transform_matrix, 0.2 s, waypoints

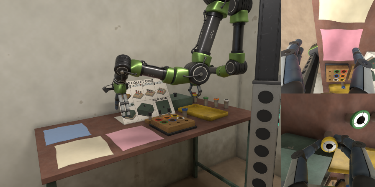R 426 -424 88, 1 0 -100, -99 11 -1, 27, tips 0 -22 144, 12 22 146, -12 23 146. L 467 492 194, 0 0 -100, 85 -53 0, 126, tips 0 75 145, 12 -74 147, -12 -74 147. Base. Camera -179 1237 474, 56 -80 -20, -82 -57 -4
right matrix: -0.114 -0.993 0.008 0.426 -0.993 0.114 0.000 -0.424 -0.001 -0.008 -1.000 0.088; gripper: 0.027; thumb: 0.000 -0.022 0.144; index: 0.012 0.022 0.146; middle: -0.012 0.023 0.146
left matrix: 0.528 0.849 -0.002 0.467 0.849 -0.528 0.003 0.492 0.002 -0.003 -1.000 0.194; gripper: 0.126; thumb: 0.000 0.075 0.145; index: 0.012 -0.074 0.147; middle: -0.012 -0.074 0.147
base: 0.000 0.000 0.000

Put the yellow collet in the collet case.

right matrix: -0.112 -0.994 -0.002 0.426 -0.994 0.112 -0.001 -0.424 0.002 0.002 -1.000 0.099; gripper: 0.012; thumb: 0.000 -0.010 0.141; index: 0.012 0.014 0.144; middle: -0.012 0.013 0.143
left matrix: 0.537 0.844 -0.003 0.467 0.844 -0.537 0.002 0.491 0.000 -0.003 -1.000 0.194
